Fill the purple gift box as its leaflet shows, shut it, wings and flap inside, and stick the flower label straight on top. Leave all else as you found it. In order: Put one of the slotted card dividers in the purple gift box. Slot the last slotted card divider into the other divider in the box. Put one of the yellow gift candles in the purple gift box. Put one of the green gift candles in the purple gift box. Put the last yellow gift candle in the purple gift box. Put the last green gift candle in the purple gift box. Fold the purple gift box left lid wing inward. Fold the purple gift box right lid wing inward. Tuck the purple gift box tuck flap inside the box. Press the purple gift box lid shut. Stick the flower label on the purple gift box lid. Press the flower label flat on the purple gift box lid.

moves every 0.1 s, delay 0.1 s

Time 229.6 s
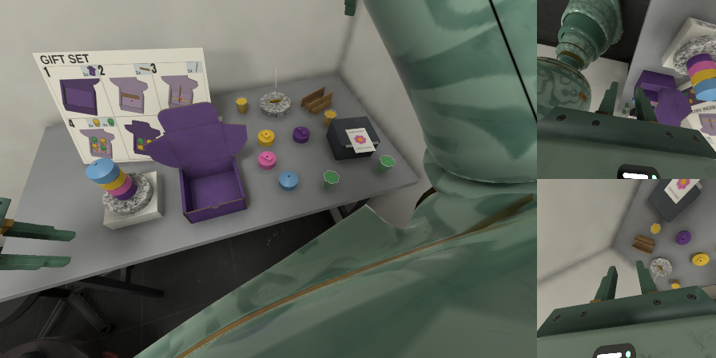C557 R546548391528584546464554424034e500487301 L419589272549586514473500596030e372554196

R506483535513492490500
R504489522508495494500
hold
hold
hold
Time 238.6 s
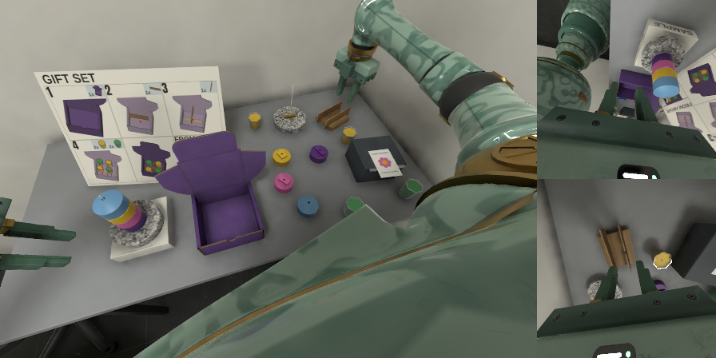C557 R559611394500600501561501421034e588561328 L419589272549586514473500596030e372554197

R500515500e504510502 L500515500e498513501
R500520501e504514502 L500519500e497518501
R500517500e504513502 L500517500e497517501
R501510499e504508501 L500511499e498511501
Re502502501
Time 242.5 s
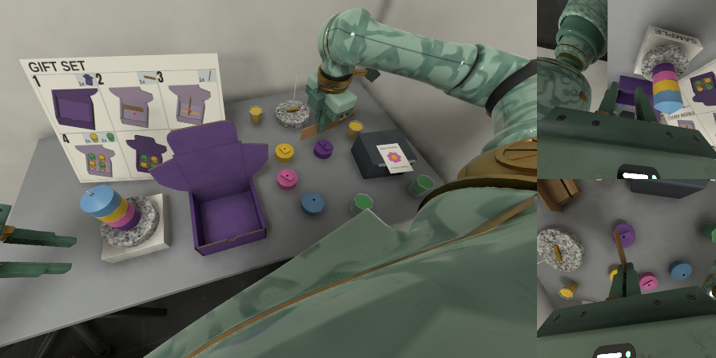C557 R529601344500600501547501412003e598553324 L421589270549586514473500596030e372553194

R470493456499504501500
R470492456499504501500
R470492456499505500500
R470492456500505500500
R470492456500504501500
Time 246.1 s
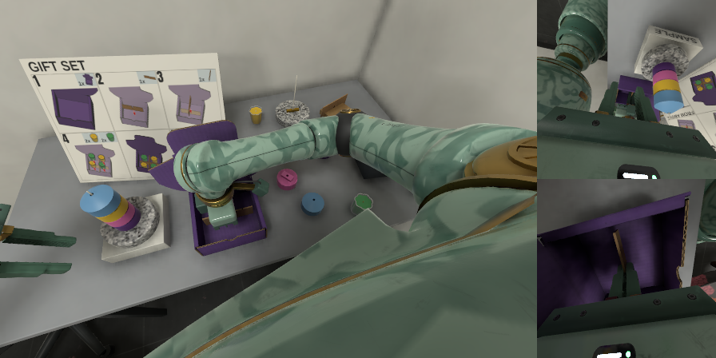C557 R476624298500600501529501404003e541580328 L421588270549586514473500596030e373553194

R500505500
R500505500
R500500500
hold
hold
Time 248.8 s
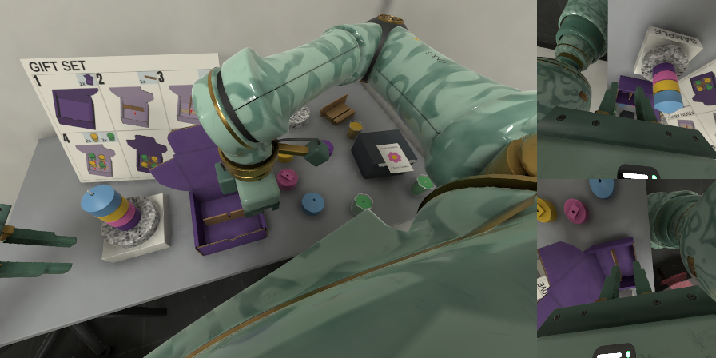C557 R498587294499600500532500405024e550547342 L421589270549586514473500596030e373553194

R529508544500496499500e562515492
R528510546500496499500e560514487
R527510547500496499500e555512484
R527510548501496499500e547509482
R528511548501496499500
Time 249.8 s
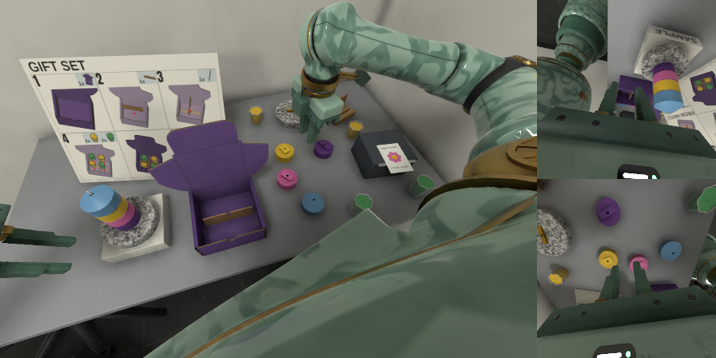C557 R526598343499600499546500411024e595554326 L421588270549586514473500596030e372553194

R528510547500496499500e506505494
R527510546500496500500
R527510547501496500500
R527510547501496499500
R527510546501496499500
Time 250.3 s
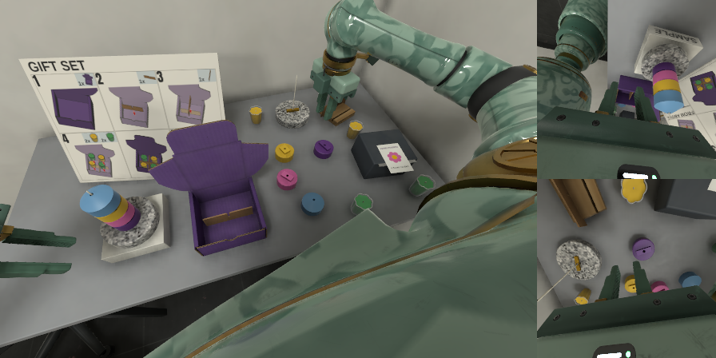C557 R539603369499600499553499415024e595557325 L421588270549586514473500596030e372553194

R527509546501496499500
R527510546501496499500
R527510546501496499500
R527510546501496499500
R526510545501496500500
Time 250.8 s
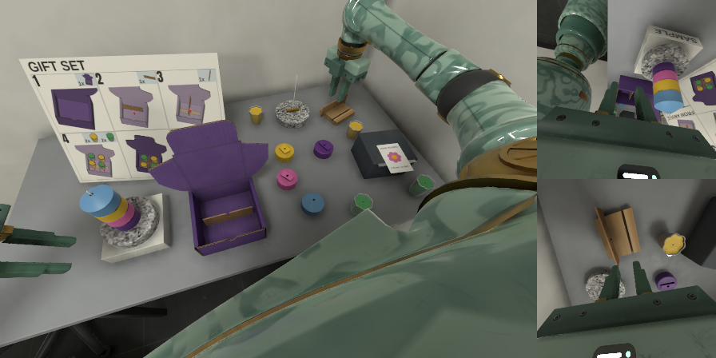C557 R553608395499600499559499419024e584561331 L421588270549586514473500596030e372553194

R519508532501497500500
R509503514
hold
R502500500501500499500
R501500500
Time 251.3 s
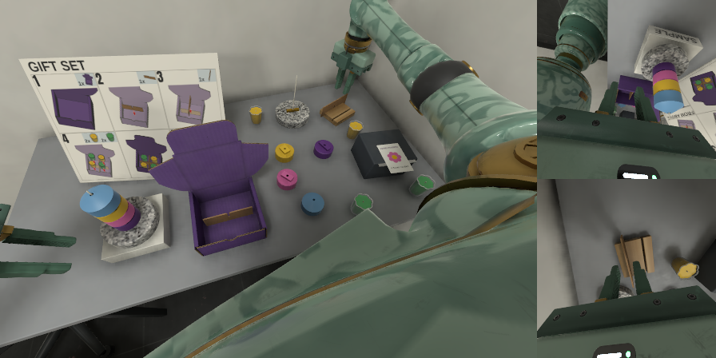C557 R558610404499600499561500421024e576559334 L421588270549586514473500596030e372553194

R500500500
hold
hold
R501517501500500500510
R501533502
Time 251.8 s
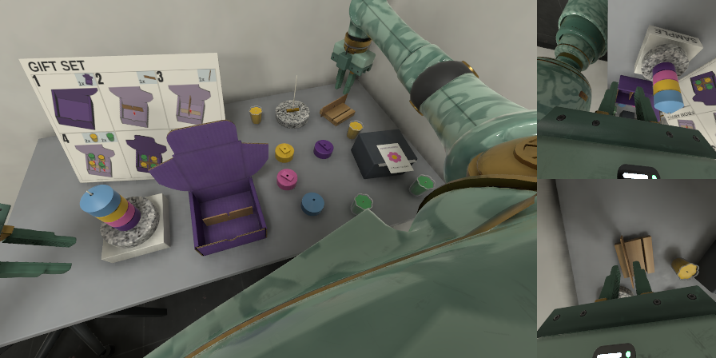C557 R558613404500600499561500421034e575560334 L421588270549586514473500596030e372553195

R500535501
R500527500
R500515499
hold
R500500500
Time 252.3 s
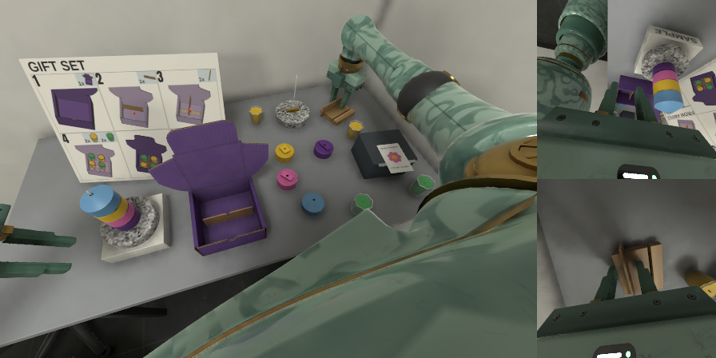C557 R558625404499600499561500421034e572564334 L421588270549586514473500596030e372553194

hold
R500500500500500500466
hold
hold
hold
hold
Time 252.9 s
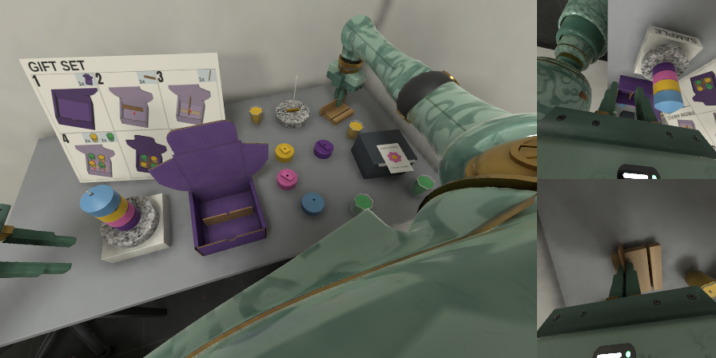C557 R558625404500600499561500421002e572564334 L421588270549586514473500596030e373553194

R500499499
R500497499
R501489500
R500478499
R498464495500502500500
R495457490500505500500
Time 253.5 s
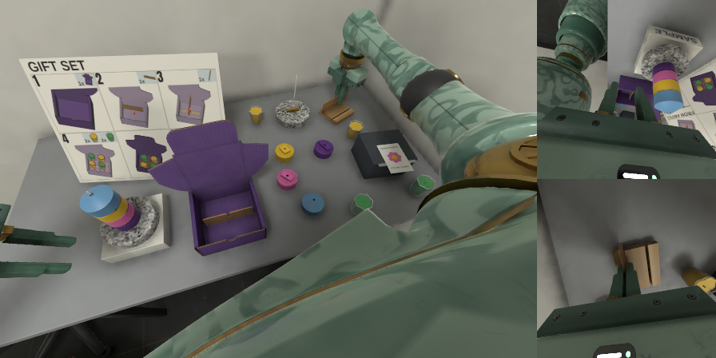C557 R558616403500600500560500420002e576562333 L421588270549586514473500596030e373553194

R489464478500511500500
R483476466500516500500
R480482460499518501500
R479483460499518501500
R479483459499518501500
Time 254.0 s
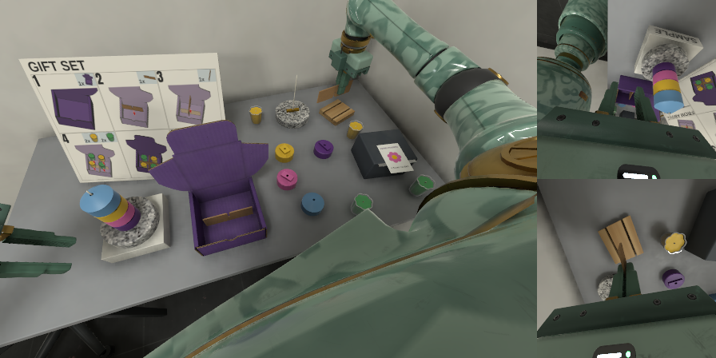C557 R549602386500600501537501407002e590558328 L421588270549586514473500596030e372553194

R479483459499518501500
R479483459498518501500
R479483459498518501500
R479483459499519501500
R479483460499519501500
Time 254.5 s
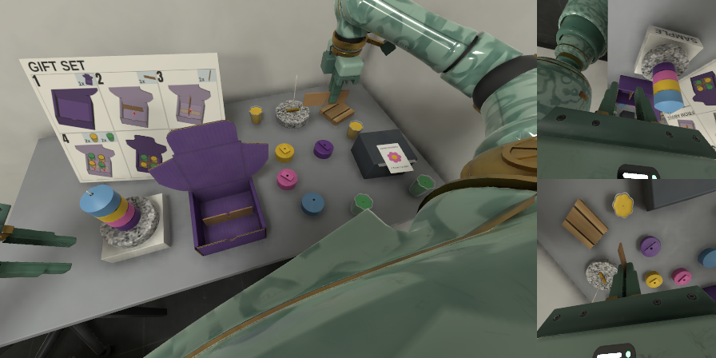C557 R539593366500600500507500400002e597551325 L421588270549586514473500596030e373553194

R479482460499518501500
R478482459499518501500
R478483459499518501500
R478483459499518501500
R479483459499518501500
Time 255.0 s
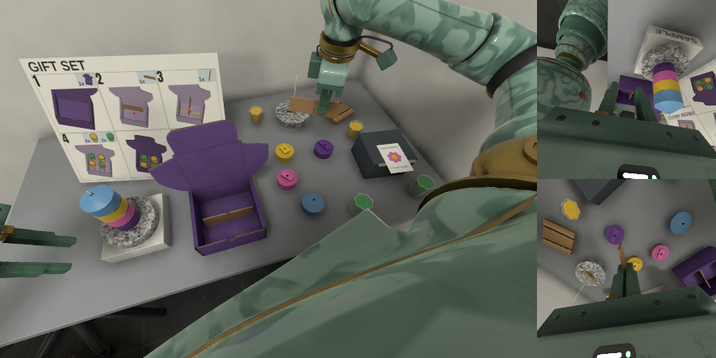C557 R527583342500600500470500405002e596545328 L421588270549586514473500596030e373553194

R478482460499518501500
R478482459499519501500
R478483459499518501500
R478482458499518501500
R478482458499518501500
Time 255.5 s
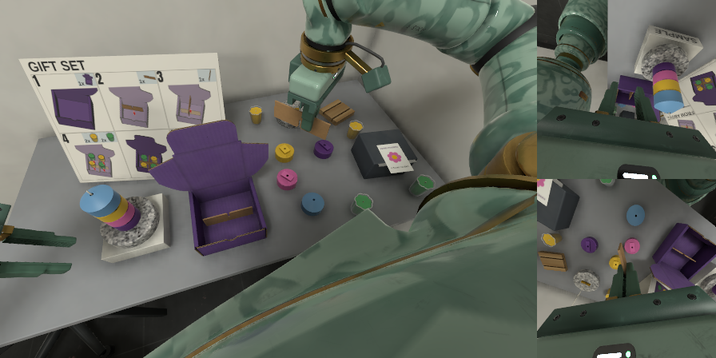C557 R517575322500600500442500418002e584537335 L421588270549586514473500596030e372553194

R478482458499518501500e463477514
R478482458499518501500e459475512
R478482458499519501500e457471509
R478482458499519501500
R478483457498518501500e458457497
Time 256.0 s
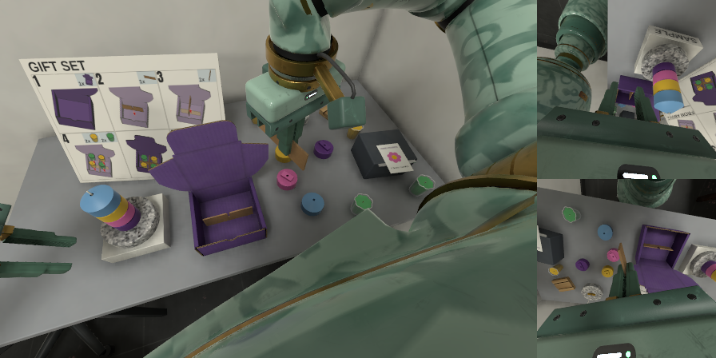C557 R506566300500600501418501443002e561521341 L421589270549586514473500596030e373553194

R478486459498517501500e462450489
R476498466499516501500e463457486
R473513475499514501500e464472488
R475531492499509501500e471498497
R478543507
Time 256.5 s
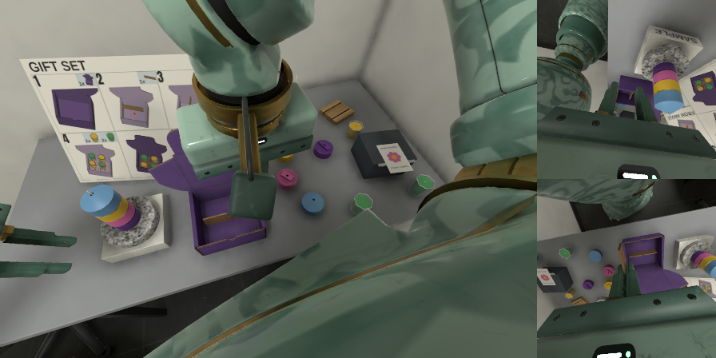C557 R493566283501600500405501469002e541504336 L421589270549586514473500596030e373553195

R481548513
R482549514
R482548514e489542508
R482549513501500501500e488544505
R482549514e491543503
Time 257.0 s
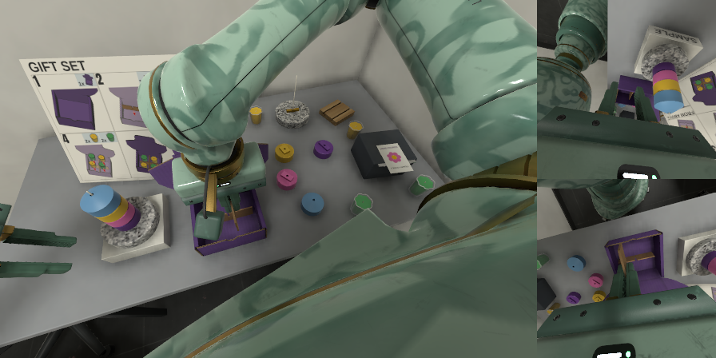C557 R483592290501600499405501470002e533526340 L421588270549586514473500596030e373553194

R484545513e493540500
R490529508e497523500
Re500509500
R499501500
hold
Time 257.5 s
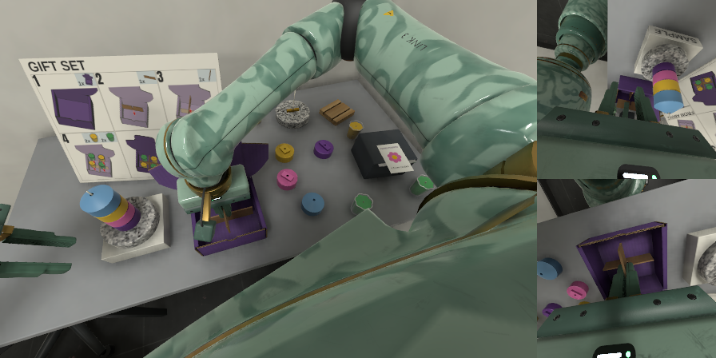C557 R478607293500600499404500471002e532537340 L421588270549586514473500596030e373553194

hold
hold
hold
R502511500
R503521500
R502516500
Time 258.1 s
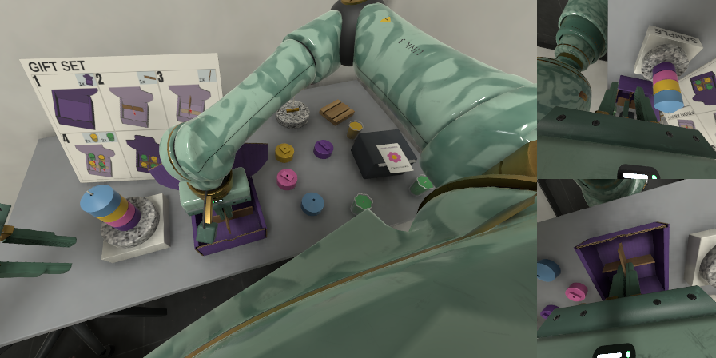C557 R478613293500600499404500471002e532540340 L421589270549586514473500596030e373553194

R501505500
hold
hold
R500500500
R500502500
R501504499
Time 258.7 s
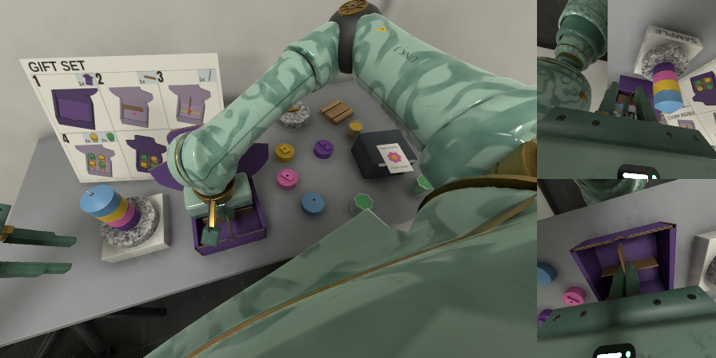C557 R478614294500600499404500471002e532542340 L421589270549586514473500596030e373553194

R501505499
R500506500
R500506500
R500505500
R500505500
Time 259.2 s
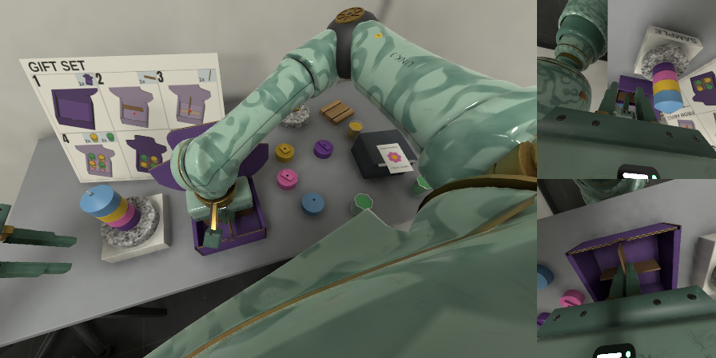C557 R478617293500600499404500471002e532544340 L421589270549586514473500596030e373553194

R501505500
R501505500
R500506500
R500506500
R500505500501499500500
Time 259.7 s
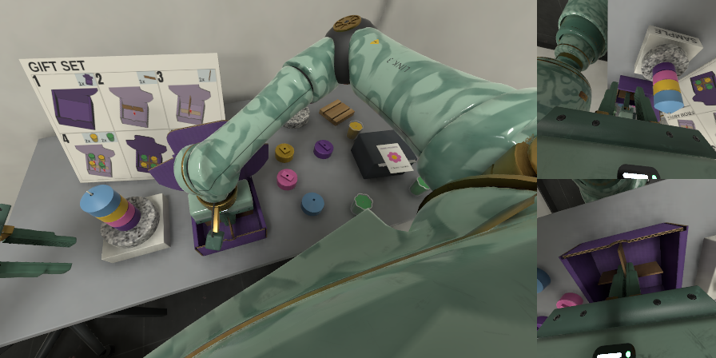C557 R478620294500600499404500471002e532546339 L421589270549586514473500596030e373553194

R500505500
R500505499500500500500
R500505499
R500505500
R501505500
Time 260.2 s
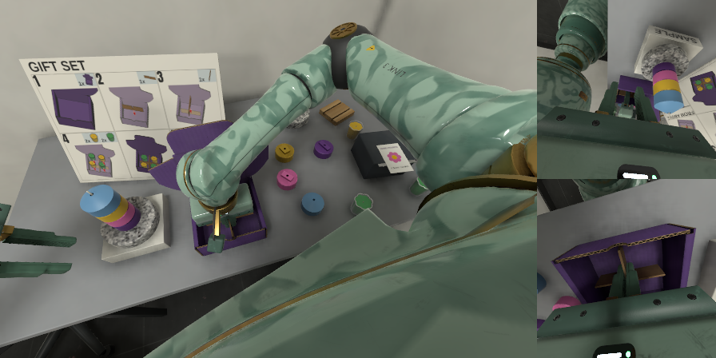C557 R478624294500600500405500470002e532549339 L421589270549586514473500596030e373553194

R501505500
R500506500
R500506500
R500505499
R500499500
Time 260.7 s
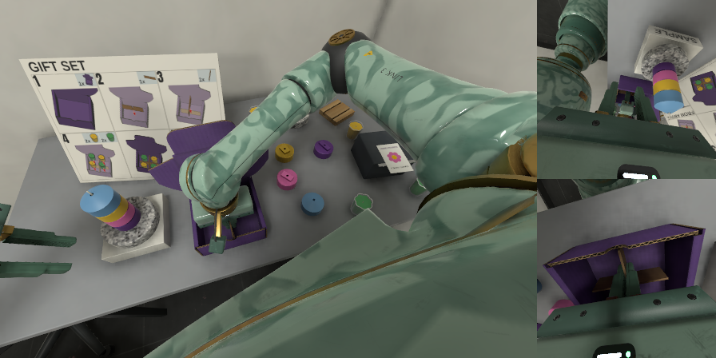C557 R478626294500600499405500470002e532550339 L421589270549586514473500596030e372553194

hold
hold
R501500499
hold
hold
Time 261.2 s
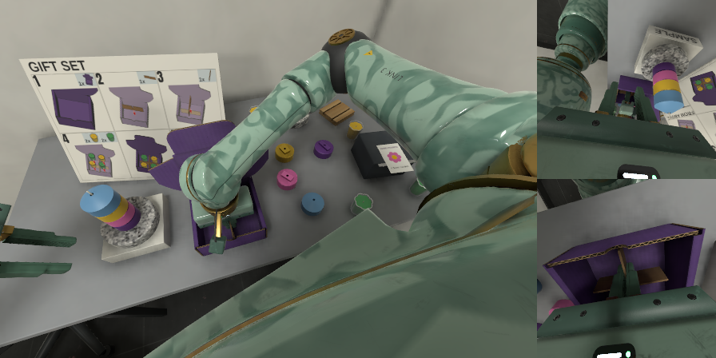C557 R478625294500600500405500470002e532550339 L421588270549586514473500596030e373553194

hold
R500499500500500500518
hold
hold
R500500499
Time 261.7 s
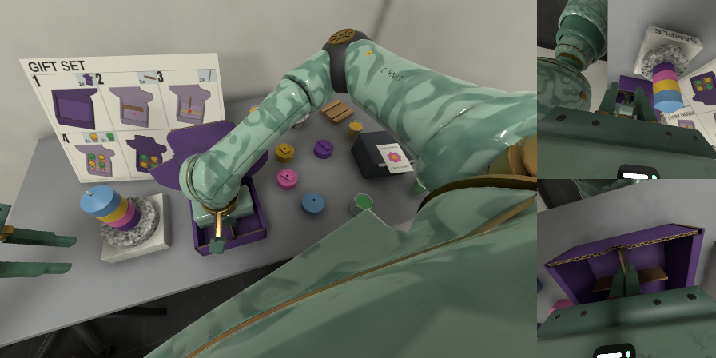C557 R478625294500600499405500470019e532550339 L421589270549586514473500596030e373553194

hold
hold
R501499500
R501497500
R500493500
R500486500
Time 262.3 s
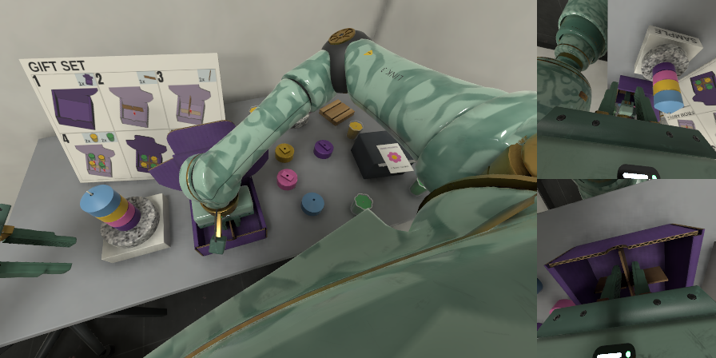C557 R478624293500600500405500470020e532549339 L421589270549586514473500596030e373553194

R502476500
R507463500499500499500
R517457502498500497500
R534464506497500494500
R546474511496501493500
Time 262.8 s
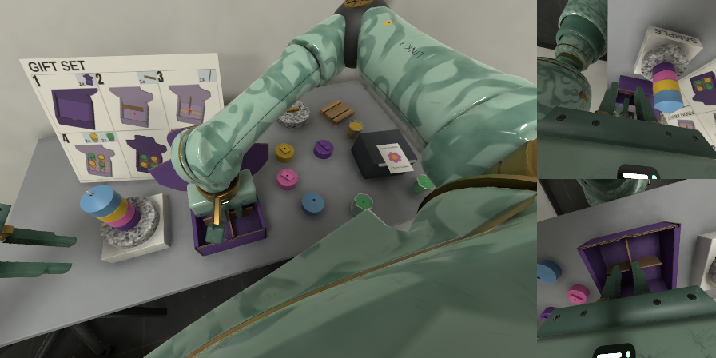C557 R484608295502600498405502470020e539534342 L421589270549586514473500596030e373553194

R551479515496501493500e553486504
R550483519496500494500
R546488526496500497500
R542492533
R536496540500500501500
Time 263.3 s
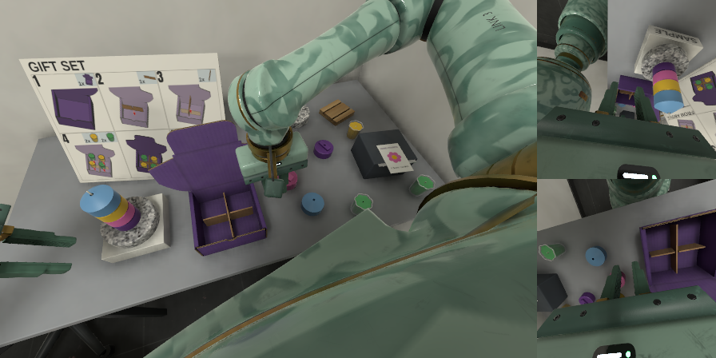C557 R509598306510599491405506470020e572530340 L421589270549586514473500596030e373553194

R526500547504500504500
R511504553509500505500
R498506556512500506500
R489507557512500506500
R484506555510500504500
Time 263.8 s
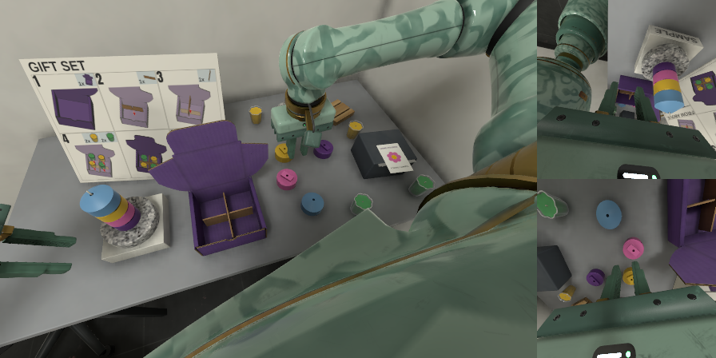C557 R515600333500600503404501470020e587534334 L421588270549586514473500596030e373553194

R480506552506500502500
R477506550503500501500
R475506549
R475505549502500500500
R475505548
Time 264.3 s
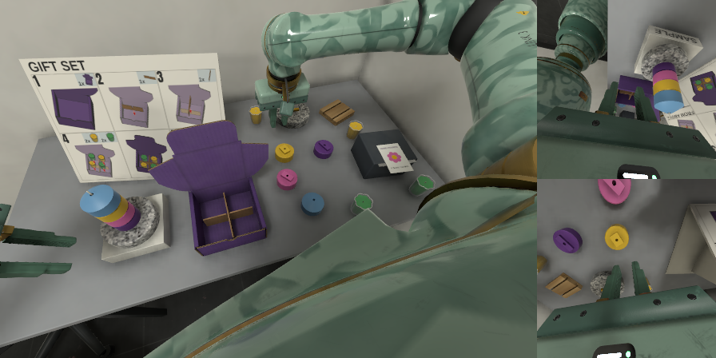C557 R503604360497599510404500471020e572537339 L421588270549586514473500596030e373553194

R475505548
R475505548
R479504541
R489503521
R497501506
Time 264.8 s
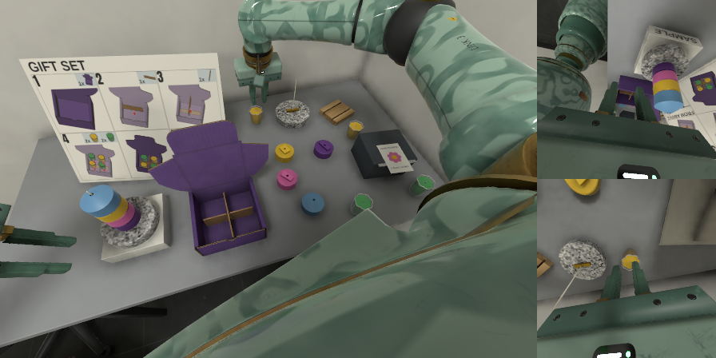C557 R491606384497599510404500471020e554540342 L421589270549586514473500596030e373553194

hold
hold
hold
hold
R501499499500500500540
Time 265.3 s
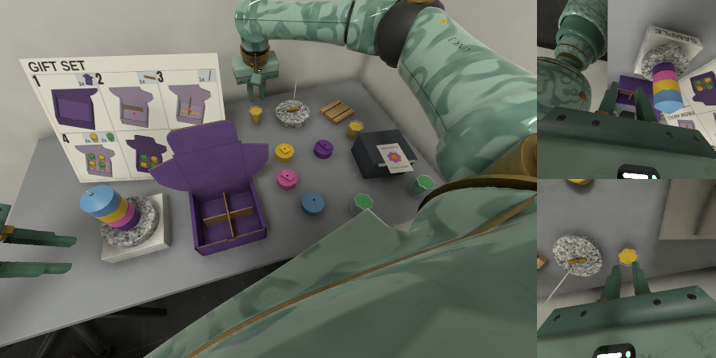C557 R490607385496599512404500471020e554540342 L421589270549586514473500596030e373553194

R501499499500500500540
R500500500500500500537
R500500500
R500501500
R498513504
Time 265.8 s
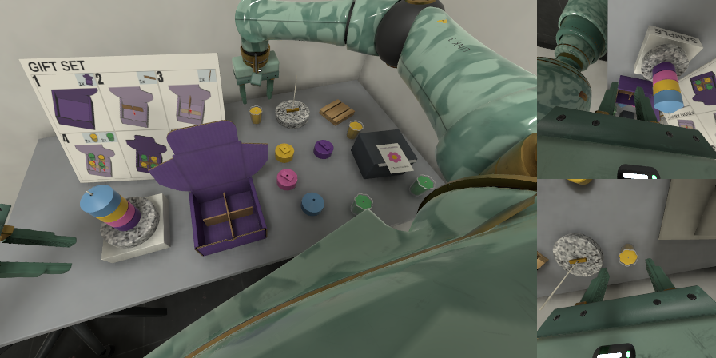C557 R490607385497599511404500471064e554540342 L421589270549586514473500596030e373553194

R495529509
R496533508
R498527504
R500515500
hold
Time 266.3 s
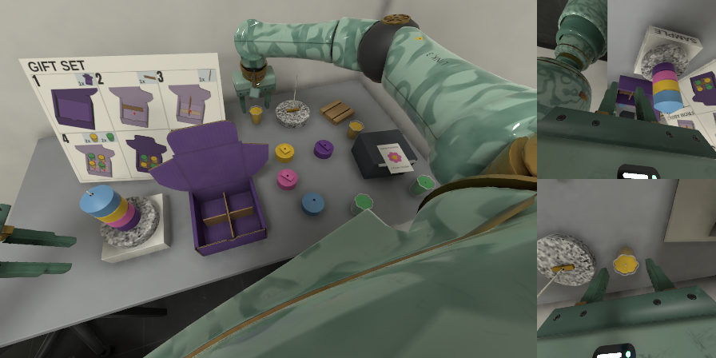C557 R489620387497599511404500471064e548548341 L421589270549586514473500596030e373553194

hold
hold
R500500500500500500470
hold
hold
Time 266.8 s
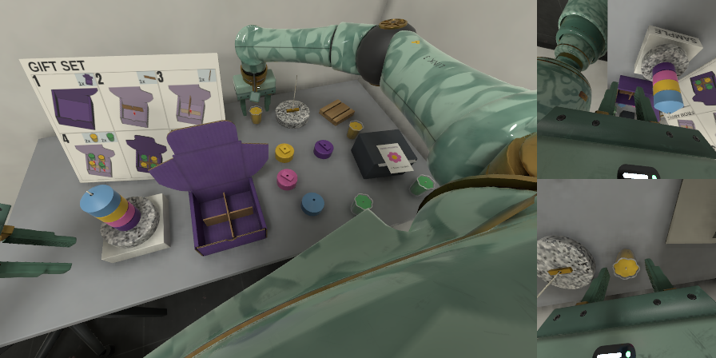C557 R489621387496599511404500471041e548548341 L421588270549586514473500596030e373553194

hold
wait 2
R503494496
R508479487
R515470476e531479502
R522475464e539480499
